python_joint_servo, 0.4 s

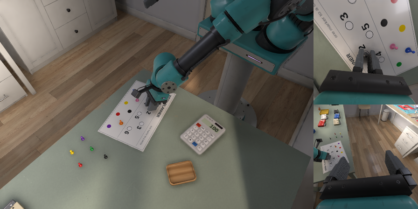R joints -10 8 141 33 -46 130, 501 -287 296, 93 -13 -34, -6 -98 20, 94. L joints -10 59 82 141 -26 23, 713 -2 26, 34 -11 -94, -30 -95 0, 14. Camera 1040 419 710, -40 -47 -79, -73 68 -4
right.servo_j([-0.178, 0.141, 2.455, 0.580, -0.810, 2.265])
right.gripper.move(0.094)
left.servo_j([-0.181, 1.038, 1.436, 2.460, -0.452, 0.404])
left.gripper.move(0.014)

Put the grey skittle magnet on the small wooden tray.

left.servo_j([-0.183, 1.032, 1.438, 2.465, -0.456, 0.400])
left.gripper.move(0.007)
